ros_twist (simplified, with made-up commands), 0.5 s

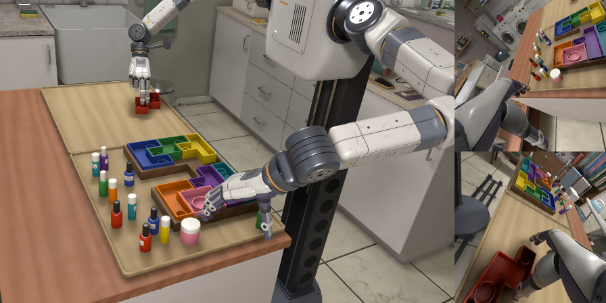R 370 -492 65, 0 -1 -100, 26 97 -1, 96, tips 15 -12 123, 24 106 124, 6 106 125, -10 40 66, -21 39 60. L 479 419 198, 0 0 -100, -57 82 0, 96, tips 15 12 123, 21 -106 124, 4 -106 125, -13 -107 122, -28 -104 102. Base. Camera 854 953 715, -45 -74 -49, -88 46 12

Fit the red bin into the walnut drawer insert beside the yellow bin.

right_twist: {linear: {x: 0.001, y: -0.002, z: -0.013}, angular: {x: 0.01, y: 0.01, z: 0.00}}
right_gripper: {position: 0.096}
right_thumb: {thumb_x: 0.000, thumb_y: 0.000, thumb_z: 0.000}
right_index: {index_x: 0.000, index_y: 0.000, index_z: 0.000}
right_middle: {middle_x: 0.000, middle_y: 0.000, middle_z: 0.000}
right_ring: {ring_x: 0.000, ring_y: 0.000, ring_z: 0.000}
right_little: {little_x: 0.000, little_y: 0.000, little_z: 0.000}
left_twist: {linear: {x: 0.000, y: 0.000, z: 0.000}, angular: {x: 0.00, y: 0.00, z: 0.00}}
left_gripper: {position: 0.096}
left_thumb: {thumb_x: 0.000, thumb_y: 0.000, thumb_z: 0.000}
left_index: {index_x: 0.000, index_y: 0.000, index_z: 0.000}
left_middle: {middle_x: 0.000, middle_y: 0.000, middle_z: 0.000}
left_ring: {ring_x: 0.000, ring_y: 0.000, ring_z: 0.000}
left_little: {little_x: 0.000, little_y: 0.000, little_z: 0.000}
cmd_vel: {linear: {x: 0.000, y: 0.000}, angular: {z: 0.000}}
